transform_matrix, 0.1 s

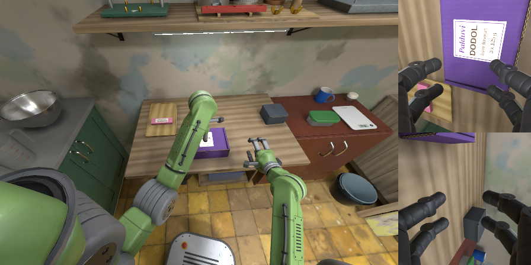R 528 -147 130, 86 26 -44, 42 12 90, 43, tips 18 -30 147, 18 29 147, -18 29 147, -18 -29 146. L 550 104 156, 37 11 -92, -88 -26 -39, 57, tips 18 38 147, 18 -36 147, -18 -36 147, -18 38 147. Base. Camera 107 15 688, 63 13 -77, 20 -98 0
right matrix: -0.286 0.419 0.862 0.528 0.958 0.125 0.257 -0.147 0.001 0.899 -0.437 0.130; gripper: 0.043; thumb: 0.018 -0.030 0.147; index: 0.018 0.029 0.147; middle: -0.018 0.029 0.147; ring: -0.018 -0.029 0.146
left matrix: 0.282 -0.885 0.371 0.550 -0.960 -0.261 0.106 0.104 0.003 -0.386 -0.923 0.156; gripper: 0.057; thumb: 0.018 0.038 0.147; index: 0.018 -0.036 0.147; middle: -0.018 -0.036 0.147; ring: -0.018 0.038 0.147
base: 0.000 0.000 0.000

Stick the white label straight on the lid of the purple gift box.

right matrix: -0.285 0.420 0.862 0.528 0.958 0.125 0.257 -0.147 0.000 0.899 -0.438 0.130; gripper: 0.044; index: 0.018 0.030 0.147
left matrix: 0.283 -0.886 0.366 0.533 -0.959 -0.262 0.109 0.147 0.000 -0.382 -0.924 0.174; gripper: 0.056; thumb: 0.018 0.036 0.146; index: 0.018 -0.035 0.147; ring: -0.018 0.036 0.147
